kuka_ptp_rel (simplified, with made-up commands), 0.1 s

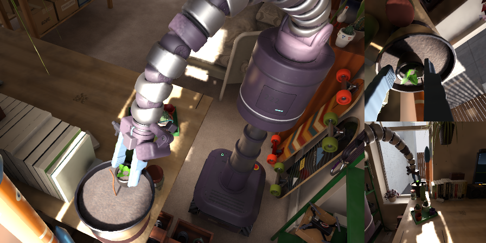R joints 28 21 5 17 15 11 -21, 661 -341 217, 37 -2 -93, 44 88 16, 72. Torso joints 424. Camera 990 -123 940, -63 -18 -75, -37 93 9

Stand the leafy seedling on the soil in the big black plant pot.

PTP_REL {A1 -0.06, A2 0.00, A3 -0.07, A4 0.00, A5 -0.01, A6 0.01, A7 0.20}
GRIP(85.0)
